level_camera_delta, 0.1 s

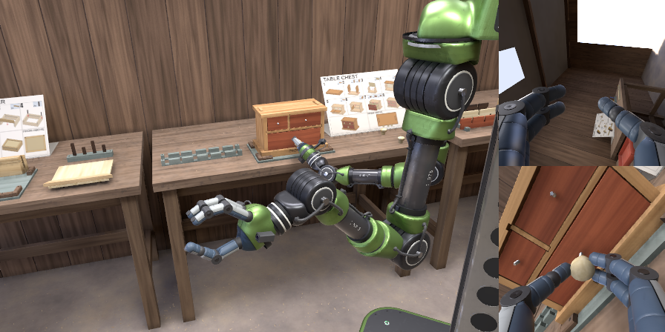R 177 614 1556, -22 0 98, 63 77 14, 21, tips 0 -20 145, 12 17 146, -12 18 146. L -110 375 563, -86 -25 -43, -23 97 -11, 40, tips 0 29 145, 12 -28 147, -12 -28 147. Base. Camera 1489, -2 41 91, 100 5 0

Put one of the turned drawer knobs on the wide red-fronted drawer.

R499499505500500500485t500510497i500491497m500491497 L500500500i500500500m500500500 B500500500
